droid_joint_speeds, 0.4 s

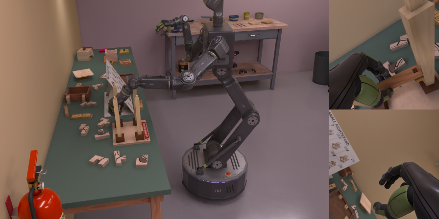R joints 22 32 47 129 72 -97 -34, 408 -392 388, 68 -1 -73, 62 54 57, 36, tips 15 21 124, 24 72 125, 7 73 125, -10 40 66, -21 39 59. L joints 55 44 -33 51 54 -60 8, 638 475 139, 1 -12 -99, -97 -24 1, 14, tips 16 -31 124, 25 -59 126, 7 -60 125, -10 -43 56, -22 -42 51. Torso joints 456. Base. Camera 330 2074 952, 2 -90 -44, -100 -1 -3

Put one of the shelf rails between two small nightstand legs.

[0.00, 0.00, 0.00, 0.00, 0.00, 0.00, 0.00, 0.62, 0.000, 0.000, 0.000, 0.000, 0.000, 0.000, 0.000, 0.000, 0.000, 0.000, 0.000, 0.000, 0.000, 0.000, 0.000, 0.00, 0.00, 0.01, 0.01, 0.00, 0.00, 0.00, 1.00, 0.000, 0.000, 0.000, 0.000, 0.000, 0.000, 0.000, 0.000, 0.000, 0.000, 0.000, 0.000, 0.000, 0.000, 0.000, 0.000, 0.000, 0.000, 0.000]
